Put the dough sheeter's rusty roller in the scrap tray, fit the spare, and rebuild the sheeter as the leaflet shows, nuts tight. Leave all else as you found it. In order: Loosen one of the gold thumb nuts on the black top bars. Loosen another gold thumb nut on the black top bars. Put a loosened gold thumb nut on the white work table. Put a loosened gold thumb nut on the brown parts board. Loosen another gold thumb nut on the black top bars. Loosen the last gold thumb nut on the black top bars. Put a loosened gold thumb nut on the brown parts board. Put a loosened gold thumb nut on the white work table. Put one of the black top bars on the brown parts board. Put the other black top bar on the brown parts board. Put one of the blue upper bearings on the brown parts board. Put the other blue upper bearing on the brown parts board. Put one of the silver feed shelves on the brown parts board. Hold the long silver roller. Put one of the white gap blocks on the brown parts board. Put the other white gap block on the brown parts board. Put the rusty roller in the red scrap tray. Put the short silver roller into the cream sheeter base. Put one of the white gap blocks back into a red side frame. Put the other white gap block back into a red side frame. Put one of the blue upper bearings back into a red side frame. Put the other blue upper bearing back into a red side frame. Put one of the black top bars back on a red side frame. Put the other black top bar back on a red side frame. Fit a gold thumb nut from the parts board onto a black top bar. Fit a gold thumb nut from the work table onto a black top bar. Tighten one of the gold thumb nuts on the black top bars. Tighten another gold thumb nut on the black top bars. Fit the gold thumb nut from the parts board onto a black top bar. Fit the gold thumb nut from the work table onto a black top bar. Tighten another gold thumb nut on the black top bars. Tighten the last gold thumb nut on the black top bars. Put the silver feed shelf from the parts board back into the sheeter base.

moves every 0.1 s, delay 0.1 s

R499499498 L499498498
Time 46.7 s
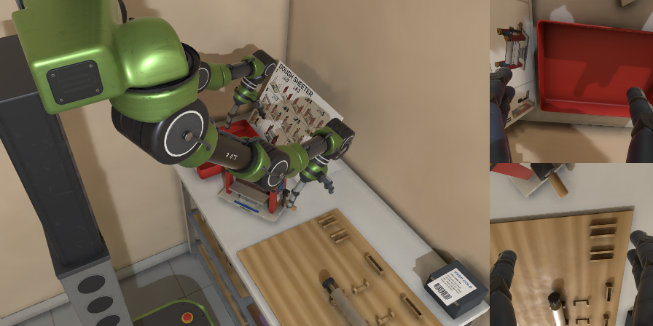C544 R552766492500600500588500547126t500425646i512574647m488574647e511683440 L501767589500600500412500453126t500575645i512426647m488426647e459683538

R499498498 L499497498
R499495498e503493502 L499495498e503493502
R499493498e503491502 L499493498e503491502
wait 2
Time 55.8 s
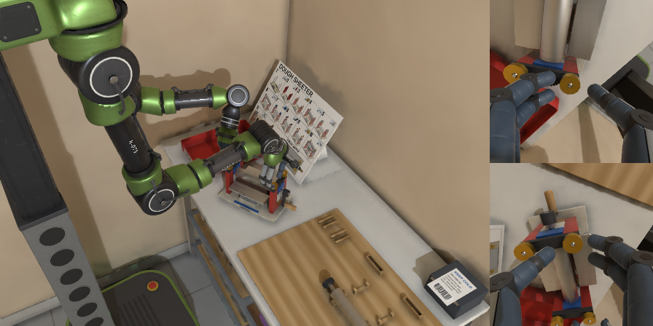C544 R525763506500600500438500422037t500473646i512526646m488526646e444706442 L487765528500600500455500411037t500527645i512474647m488474647e410699532

R500518498500511500500 L499510500500511499500
R499515500500509500500 L499506500500507499500
Rt500505500i500496500m500496500 Lt500496500i500504500m500504500
Rt500506500i500489500m500489500 L499501500500501500500t500489500i500511500m500511500
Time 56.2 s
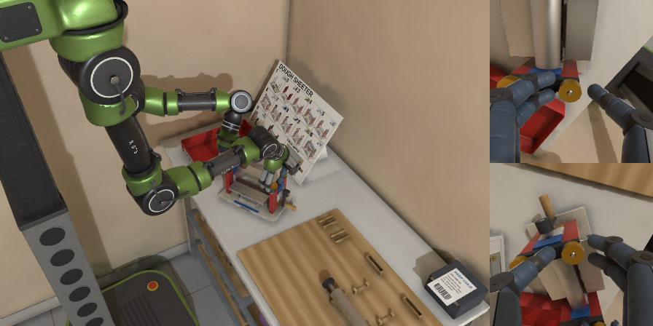C544 R525768506499600500430500428037t500473646i512526646m488526646e443706442 L488768528500600500445500417036t500527645i512474647m488474647e412697532

R499500500500499499500t500506500 L499500500500499500500t500494499i500505499m500505499
Rt500506500i500495500m500495500 L499500500500498500500t500485494i500513496m500513496
R499500499500495500500t500501500i500500499m500499500 L499500500500494500500t500476489i500519493m500519493
R499500500500479500500t500506497i500497498m500495498 L499499500500479500500t500478490
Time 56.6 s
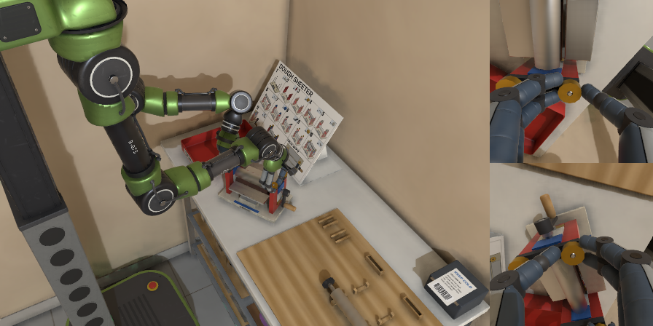C544 R525768506500600500430500428021t500480646i512517646m488519647e443706442 L487768528500600500445500416018t500518644i512484645m488482645e413697532

R499500500499460500500t500513495i500491497m500489496 L499499500500460500500t500479491m500518493
R498500500500444500500t500519491i500486495m500484494 L499498501500444500500t500478490m500520492
R498499501500434500500t500521490i500486494m500483493 L499498500500434500500
R497499500501429500500t500523489i500486494m500482492 L499498500500429500500i500513495m500521492
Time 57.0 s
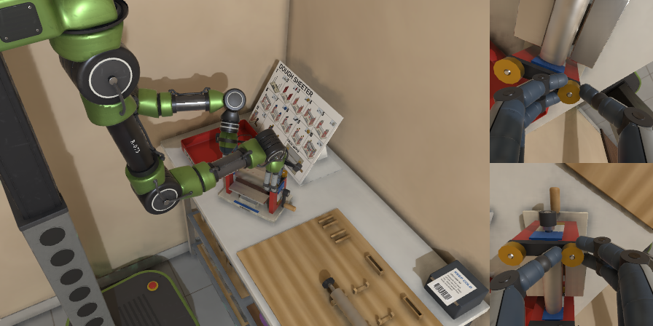C544 R525768506500600499466499406016t500482644i512513645m488517646e446705443 L488769528500600501485501401014t500517643i512487644m488482645e407700532

R497499500501427501500i500487495 L498498500499427499500
R497499499501426501500 L498498500499426499500
R497498498501426501500t500522490 L498498499499426499500
R497498498501428501500m500482493 L498499499500428499500
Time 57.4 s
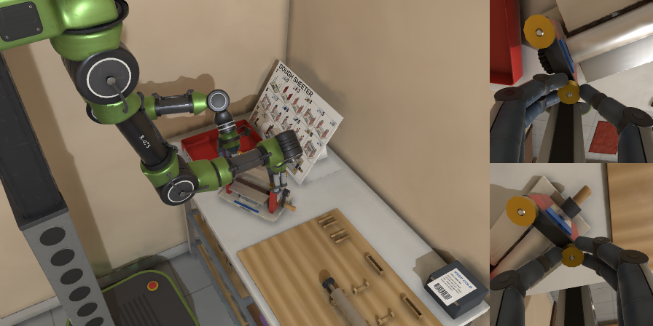C544 R525769506501600499544499410015t500482644i512512644m488516646e456703447 L488768529498600501560502420014t500516643i512488645m488482646e394704530

R497498497500431501500 L498499498500431498500
R497498497500443502500t500512495i500493497m500490496 L499498497500443497500t500487495i500507497m500512496
R498497496499464502500t500501500i500499500m500499500 L499497497500464497500t500499500i500501500m500501500
R498497496499491501500t500499500i500501500m500501500 L499497496500491498500t500501500i500499500m500499500
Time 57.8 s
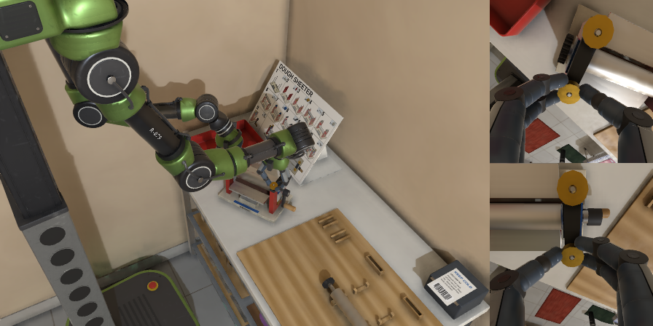C544 R525768507501600501592500461016t500482644i512513645m488517646e466698454 L488768530499600500598501479015t500517643i512487645m488482646e385706527

R499497497499521501500t500498500i500502500m500502500 L499497496500521499500t500503500i500498500m500498500
R499498497499545500500t500497500i500503500m500503500 L499498496500544500500t500503500i500497500m500497500
R499498498500561500500t500494500i500509500m500507500 L499498496499560500500t500506500i500491500m500494500
R499499499500569500500t500492500i500511501 L500498497499569499500t500508501i500489500
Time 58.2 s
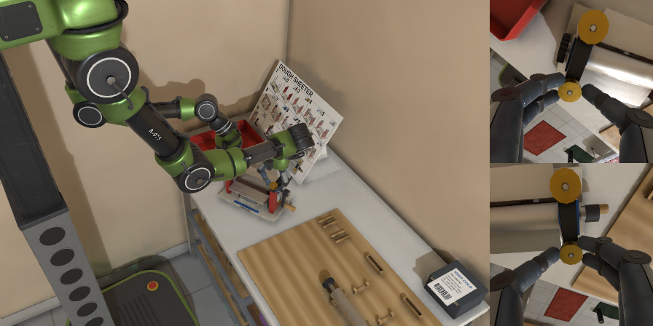C544 R525768506500600499581499442023t500478645i512516645m488520646e466698453 L488768529499600501591502459022t500520644i512483645m488479646e385706527

R499499500501572500500m500505500 L500498498499572499500t500506501i500488501m500496500
R499499501501573500500t500498501i500505501m500503500 L501498499498574499500t500503501i500494501
R499499501501573500500 L500499500498574500500t500501501i500499501
R499499500501573499500t500503501i500496501m500496501 L500498500498574500500t500497501i500504501m500505501
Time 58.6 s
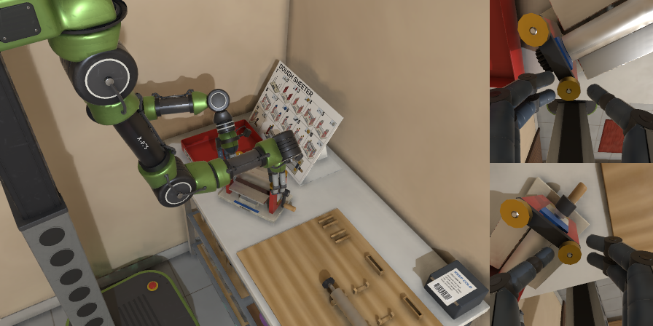C544 R525768506499600499516499401037t500472645i512526646m488526646e455703446 L488768528500600501535501406036t500527645i512472646m488474646e395704530

R500499500501570499500t500511500i500490500m500490500 L499498500499571500500t500490500i500511500m500510500
R500498500501566498500t500505499i500497499m500497499 L498498499499566501500t500496499i500503499m500503499
R500499501501549498500t500515495i500489497m500489497 L498499499499549501500t500499500i500502500m500502500
R499500501t500522490i500483494m500483494 L498500499t500499500i500502500m500501500
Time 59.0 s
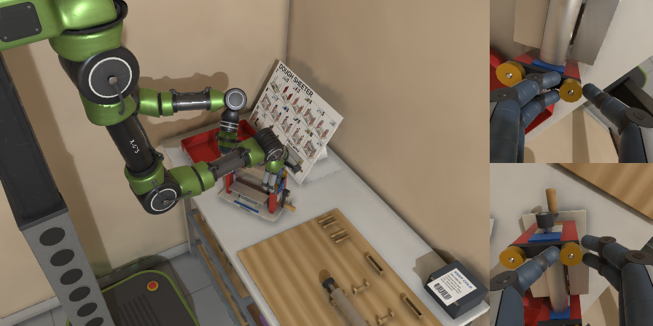C544 R525768505499600499443499418024t500479645i512520646m488520646e445705442 L488768529501600500459501409024t500521645i512479646m488480646e408699532

R499500501501511499500t500525488i500480493m500480493 L499501499500511501500t500489497i500509498m500509498
R499500500500501499500i500485494m500480492 L499500500500501500500t500499500i500501500m500502500
R498499500500483500500t500518492i500489496m500483494 L499500500501483500500t500498500i500501500m500503500
R498499500500464500500t500514495i500492498m500486496 L500499500501464500500t500491497i500506498m500509497
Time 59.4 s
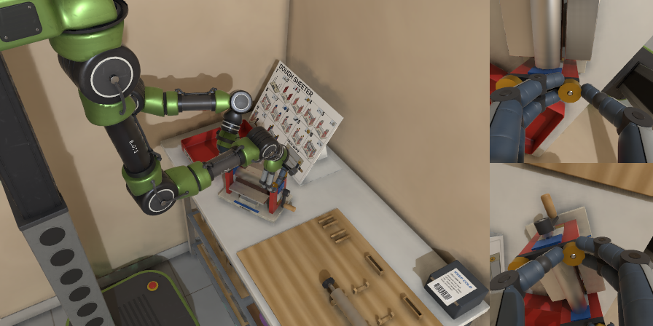C544 R525768506500600500431500427015t500483643i512513644m488517645e443706442 L487768528500600500446500416020t500519645i512483646m488481647e412697532

R498499500500447500500 L500500499500446500500t500481492i500514495m500516494
R498500500501436500500t500518493i500490496m500485495 L500499499500436500500t500478490i500515494m500518493
R498500500501430500500t500521491i500488495m500483493 L500499500500430499500t500478489i500513494m500518492
R498500500501427500500t500524489i500487494m500482492 L500499500499428499500t500478490i500514495m500520492
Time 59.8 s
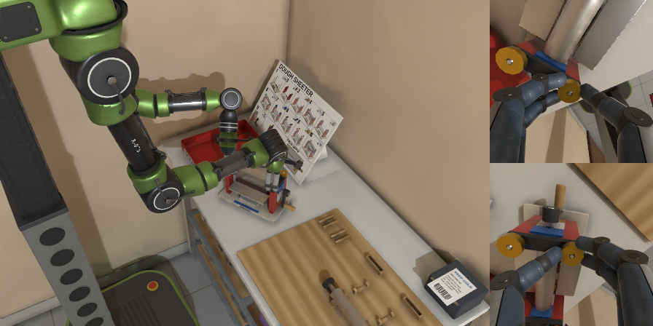C544 R525768506500600499480499402015t500482644i512513645m488516646e447705443 L488768529499600501501501400015t500517644i512486645m488483646e405701532

R498500499501425501500t500523489 L500498500499427499500t500483493i500510497m500516494
R498500499501425501500 L499498500499427499500
R498499498501427502500m500483493 L499499499500428499500t500481491i500512495m500518493
R498499498501430502500 L499499499500431498500t500479490i500514494m500519492
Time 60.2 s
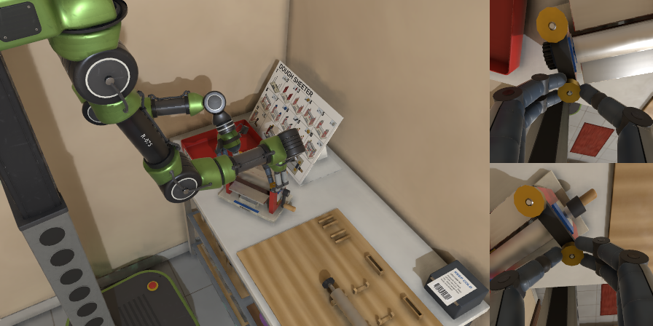C544 R525768506501600499558499418015t500482644i512512644m488516645e458702449 L488768529498600500573501432015t500517644i512486645m488483646e392704529

R498499497500439502500t500516494i500492497m500488496 L500498498500440498500t500486495i500509497m500513496
R499498497500459501500t500504499i500498499m500497499 L500497498500460498500t500497499i500502499m500503499
R499498497500485501500t500499500i500501500m500501500 L500497498500486499500t500501500i500499500m500499500
R499498498500516501500t500498500i500502500m500502500 L500498497501517499500t500503500i500498500m500498500
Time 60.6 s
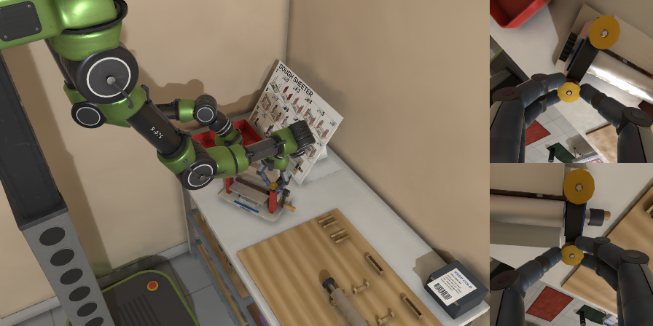C544 R525768506501600500594499466017t500481644i512513645m488516646e468697455 L488768529499600499599500485017t500517644i512485645m488482647e385706527

R499499498500540501500t500497500i500503500m500503500 L499498497501541500500t500504500i500497500m500497500
R499499498500558500500t500495500i500507500m500506500 L499499497501558500500t500506500i500494500m500495499
R499499499500567500500t500493500i500511501m500507500 L499499498500567500500t500506501i500491501m500493500
R499499500501572500500t500493501i500511502m500506501 L500499499499572500500t500505501m500495500
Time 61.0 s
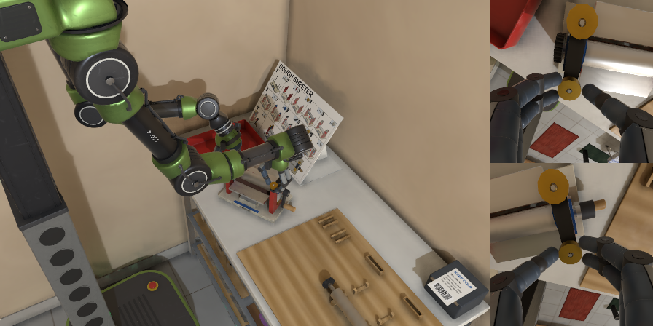C544 R525768506500600499572499431026t500476645i512518645m488521646e464699452 L488768529499600501584502446026t500522644i512480646m488478646e386705528

R499499501501573500500t500496501i500506502m500504501 L500499500498574499500t500504501
R499499501501573500500t500500501 L500498500498574500500i500498500
R499499500501573499500t500503500i500497500m500497500 L499498499498574500500t500498500i500504500m500503500
R499498500501571499500t500511500i500490500m500495500 L498498499499571500500t500490500i500511500m500510500
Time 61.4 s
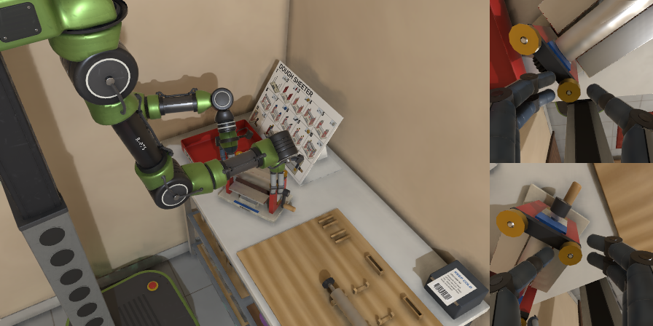C544 R525768506499600498500498400037t500472646i512526647m488526647e453704445 L488768529500600501519501402036t500527645i512474647m488474646e398703530

R499498500501568498500t500511500i500495500 L498499499499568501500t500494499i500505499m500504499
R500499501502553498500t500505500i500495500m500495500 L498499500499554501500t500498500i500503500m500502500
R500500501501533498500t500499500i500496500m500495500 L498500500t500499500i500501500m500501500
Rm500495500 L498500500500515501500t500488496i500510497m500509497
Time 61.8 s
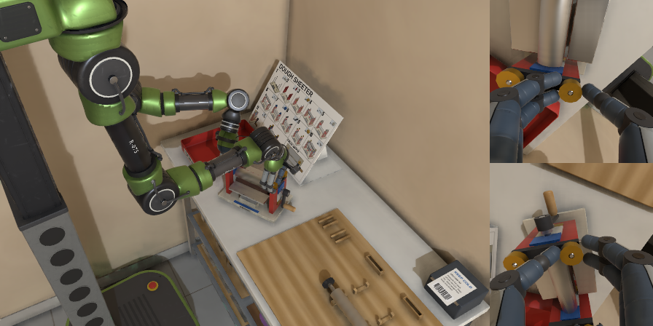C544 R525768506499600500435499424023t500479646i512519647m488520647e444706442 L488768529501600500451500413024t500521645i512480646m488479646e410698532

Rt500506498i500497499m500498499 Lt500478491i500517494m500517494
Rt500515495i500492497m500492497 L499500500t500475487i500519492m500520492
Rt500523490i500486494m500485494 Lt500481491i500514494m500516494
Rt500518493i500490496m500487495 Lt500479490i500515494m500518493
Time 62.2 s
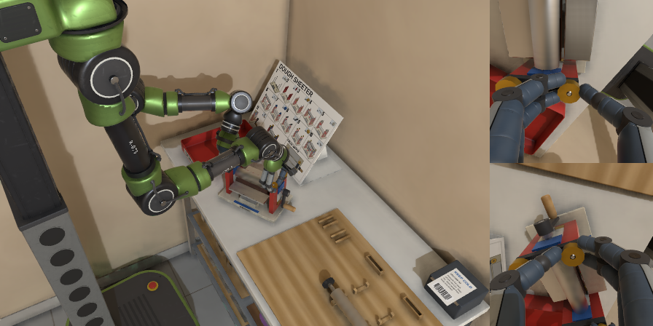C544 R525768506500600500429500429017t500482645i512514646m488518646e443706442 L487768528500600500444500417015t500516643i512485645m488482645e412697532

Rt500518493i500491496m500485494 Lt500478490i500515494m500519493
R497499500500495500500t500518493i500490497m500484494 L499499501500496500500t500480490i500514494m500518493
R497499500500478500500i500491497 L499499501500478500500t500483492i500512495m500516494
R497499500500459500500t500516494i500492498m500486495 L500499501500459500500t500485494i500509497m500514495
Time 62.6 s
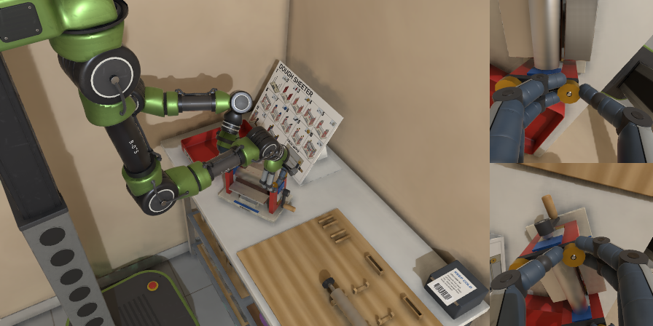C544 R526768506500600500431500427015t500483645i512513645m488518646e443706442 L488768528500600500446500416015t500516643i512486645m488482645e412697532

R497499500500442500500i500493497 L499499501500442500500t500486495i500508497m500513496
R497499500501432500500t500516494i500494498m500487496 L499499500500433499500t500487495i500507498m500512496
R496499500501427501500t500515494i500495498m500488496 L499499500500428499500t500487495m500511496
R496499499501425501500i500496498m500489496 L499499500500425499500t500488495i500506498m500511497
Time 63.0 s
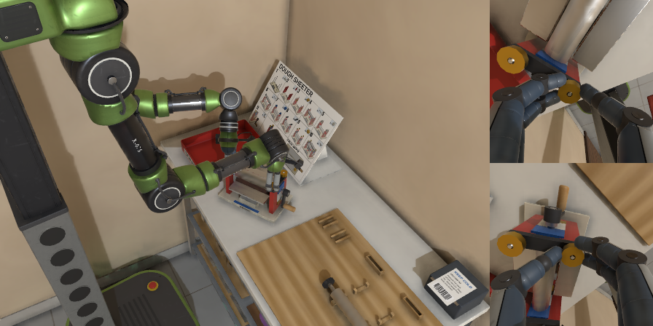C544 R525768506500600499485499401016t500482645i512512645m488517646e448705443 L488768529500600501504501400016t500517644i512486645m488482645e404701532

R496499499501425501500t500515494m500490496 L499499500499425499500
R497499498501425501500i500496498 L498499499499425499500t500488496m500510497
R497499497501427502500 L498499499499427498500
R497499497500430502500 L498499498500430498500t500489496
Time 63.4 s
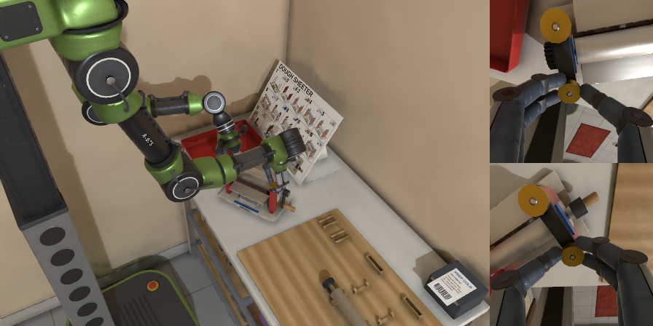C544 R525768507501600499562499421016t500482645i512512645m488517646e459702449 L488768529498600501576502435016t500517644i512485645m488482646e391705529

R498499496500444502500t500508497i500498499m500495498 L499499498500444498500t500494498i500503499m500505498
R498498496500465502500t500499500i500499500m500499500 L500498497500465498500t500499500i500500501m500499500
R499498496500494501500t500498500i500501500m500501500 L500498497500494498500t500501500i500498500m500498500
R499498497500523501500t500498500i500503500m500503500 L499498496500524499500t500503500i500498500m500498500
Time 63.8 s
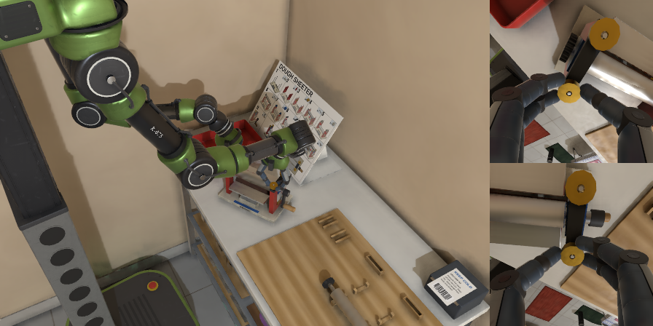C544 R525768506500600500594500467018t500480645i512513645m488518646e468697455 L488768530499600500599501485018t500518644i512484646m488480646e385706527

R499499497500546500500t500497500i500504500m500504500 L499499496500546500500t500504500i500497499m500497500
R499499498500561500500t500494500i500511500m500508500 L499499497500561500500t500507500i500493500m500495500
R499499499500569500500t500493500i500512501 L500499498499569499500t500507500i500491500
R499499500501572500500i500509501 L500498499498573499500t500505501i500492501m500496501
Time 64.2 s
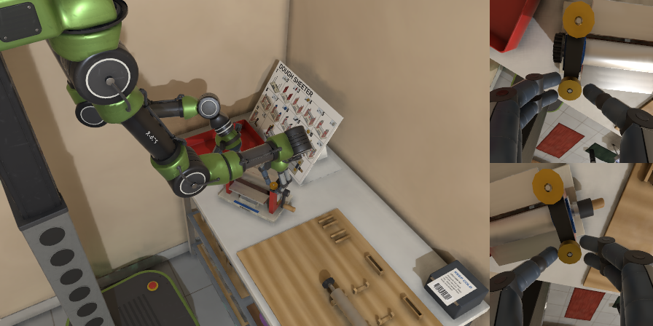C544 R525768505501600499568499427030t500475645i512520645m488523646e463700451 L487768528498600501581502441029t500523644i512479646m488477646e387705528

R499499501501574500500t500499500i500504501 L500498500498574499500i500496501
R499499501501574500500 L500498500498574499500
R499498501501573499500t500506500i500495500m500495500 L500498500499573500500t500495500i500506500m500505500
R500498501502570498500t500506500i500496500m500496500 L499499499499570500500t500490500i500511500
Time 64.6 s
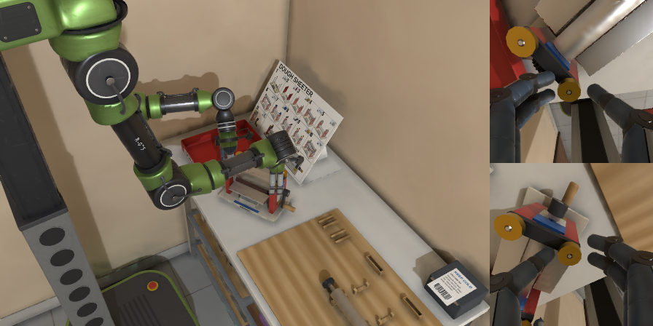C544 R525768505498600498493498400038t500472646i512526647m488526646e452704445 L488768529500600501513501401036t500527645i512473647m488474647e399703531

R503498500501565497500t500506498i500497499 L499499499499565501500t500495500m500506500
R508498498501547497500t500513496i500493498m500494498 L499500498499547501500t500496500i500505500m500506500
R512499496t500518494i500489497m500490497 Lt500501500i500503500m500505500
Lt500495499i500504499m500503499
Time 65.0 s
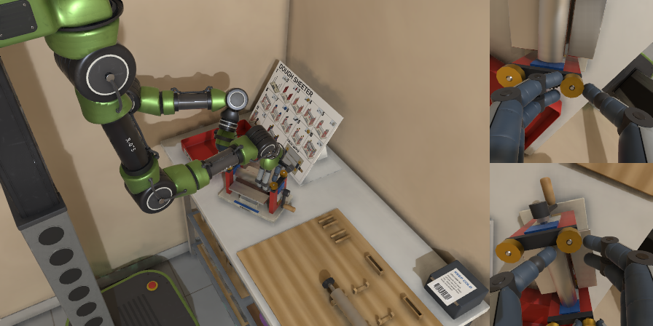C544 R522768508498600500436499423026t500478644i512520645m488520645e444706442 L486768530501600499449500414022t500521645i512482647m488481647e411698532

R504500495500502499500t500510497i500489497m500492498 L502500497501499501500t500490497i500509497m500506498
R499500497499483499500i500489497m500494499 L499499499501481500500t500488496i500509497m500507497
R499499497499462498500i500491498m500492499 L499499500501462499500t500489496i500508497m500509497
R500500497499445499500m500494499 L500499500500445500500t500488495i500508497m500510496
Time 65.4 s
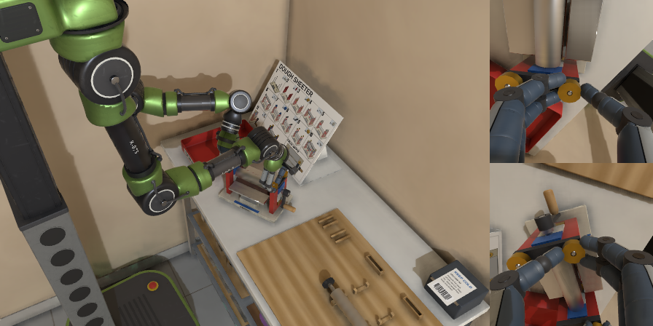C544 R525768506499600500437500422016t500483643i512517645m488515644e444706442 L488768528500600500454500411016t500518645i512485646m488482646e412698532

R500500498500434499500t500510497i500493498 L500499500500435500500t500490496i500507497m500509497
R500500498501429500500 L500499499499429500500t500488496i500508497m500509497
R500500498501426500500 L500499499500427499500t500487495i500509497m500510496
R500500499501425500500 L499499500500426499500
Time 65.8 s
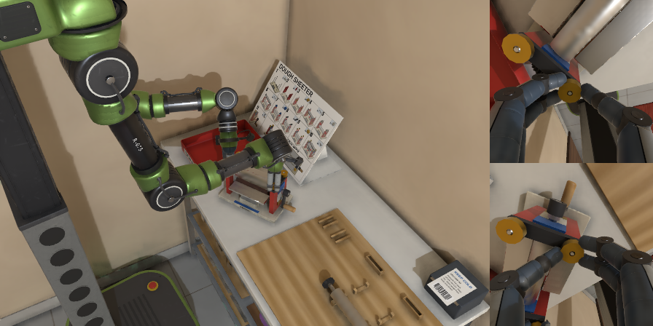C544 R524768506500600499501499400016t500482644i512517645m488514645e449705444 L488768529499600501522501402016t500517645i512486646m488483646e401702531

R500500499501425501500 L499499500500426499500
R500500499501426501500 L499499499499428499500
R501500499501429501500 L499499499499431498500
R500499499501440501500t500507498i500496499m500498499 L500498499500441498500t500492497i500505498m500506498
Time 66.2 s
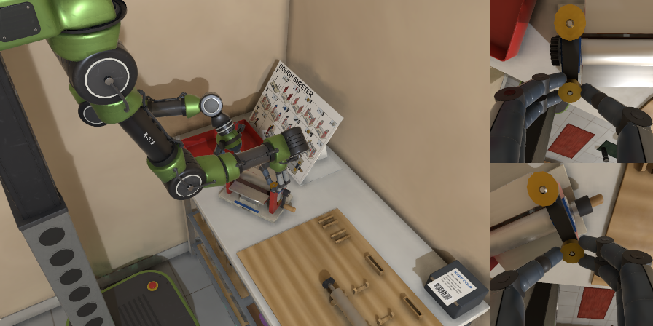C544 R524768506501600499573499432016t500482644i512516645m488514645e461701450 L488768529498600501585502448015t500518645i512486646m488483646e389705528

R500499500500461502500t500501500i500499500m500499500 L500498498500461498500t500499500i500501500m500501500
R500499500500487501500t500499500i500501500m500501500 L500498498500488498500t500501500i500499500m500499500
R500499500500517501500t500498500i500503500m500503500 L499498498500518499500t500503500i500498500m500498500
R500499500500541500500t500497500i500504500m500504500 L499498498500542499500t500504500i500497500m500497500
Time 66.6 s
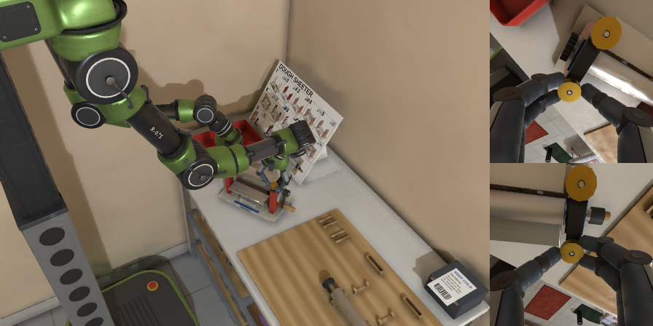C544 R525768506500600500593500465019t500480644i512517646m488515645e468697455 L488768529499600500599501483019t500519645i512484646m488481646e385706527

R500499500500558500500t500495500i500507500m500508500 L499499498500559500500t500507500i500492500m500494500
R499499500501567500500t500493500i500506500m500508501 L499499498500568499500i500489500m500492500
R499499500501572500500t500493501i500505501m500507502 L500498499499572499500t500505500i500492500m500495500
R498499501501573500500t500497501 L500498499498573499500m500497500
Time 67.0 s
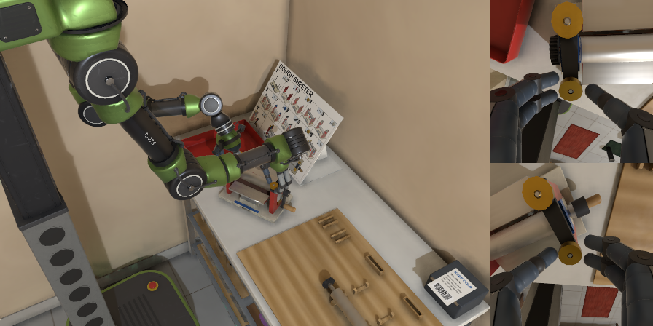C544 R525768506500600499555499417032t500474644i512524646m488523645e461701450 L487768529499600501570502429033t500525645i512476646m488475646e389705528

R498499501501574500500m500503501 L500498500498574499500
R498499501501573499500t500503500i500496500m500497500 L500499499499574500500t500497500i500504500m500504500
R499499500501570499500t500511500i500495500m500495500 L499499500499571500500t500492500i500508500m500507500
R499498500501567498500i500495500 L499498500499567501500t500497499i500503499m500503499
